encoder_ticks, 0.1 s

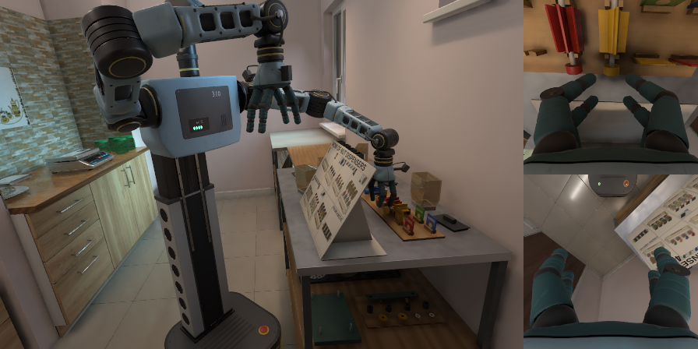R joints 116 20 -90 95 115 -97 -14, 411 -18 410, 0 0 -100, 0 100 0, 112, tips 19 -66 131, 19 66 131, -19 66 131, -19 -66 131. L joints 72 58 -95 71 -92 68 -31, 511 415 71, 0 0 -100, 72 -70 0, 38, tips 19 27 131, 19 -27 131, -19 -27 131, -19 27 131. Torso joints 758. Base. Camera 847 -518 494, -67 68 -30, 73 68 -9
3372,2278,1019,3125,3361,950,1886,112,19,-66,131,19,66,131,-19,66,131,-19,-66,131,2864,2707,967,2851,996,2816,1698,38,19,27,131,19,-27,131,-19,-27,131,-19,27,131,758,0,0,2048

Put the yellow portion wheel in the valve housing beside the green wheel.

3372,2278,1019,3125,3361,950,1886,112,19,-66,131,19,66,131,-19,66,131,-19,-66,131,2831,2674,962,2802,996,2782,1675,38,19,27,131,19,-27,131,-19,-26,131,-19,27,131,758,0,0,2048
